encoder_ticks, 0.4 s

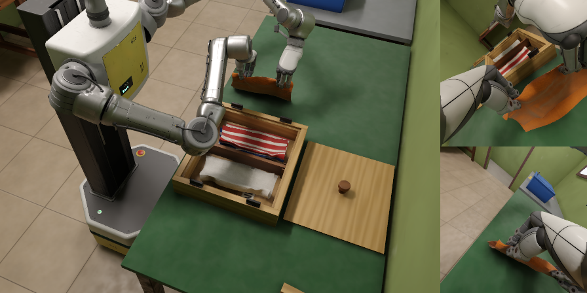R joints 71 2 -60 102 61 -74 15, 431 292 116, 0 0 -100, -1 100 0, 0, tips 16 38 135, 25 52 135, 7 54 137, -11 52 132. L joints 68 77 -64 105 123 -63 -55, 586 296 117, 0 0 -100, -1 100 0, 0, tips 17 -39 135, 26 -53 135, 8 -54 137, -11 -51 132. Torso joints 621. Base. Camera 775 -802 1064, -23 59 -77, 92 38 1
2856,2066,1363,3213,2743,1202,2215,0,16,38,135,25,52,135,7,54,137,-11,52,132,2818,2927,1320,3247,3445,1329,1427,0,17,-39,135,26,-53,135,8,-54,137,-11,-51,132,621,0,0,2048

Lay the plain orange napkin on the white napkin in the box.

2862,2066,1368,3212,2748,1198,2216,0,18,54,131,23,47,134,6,48,134,-11,53,132,2823,2927,1324,3243,3448,1322,1430,0,18,-54,131,23,-46,133,7,-48,134,-11,-52,131,621,0,0,2048
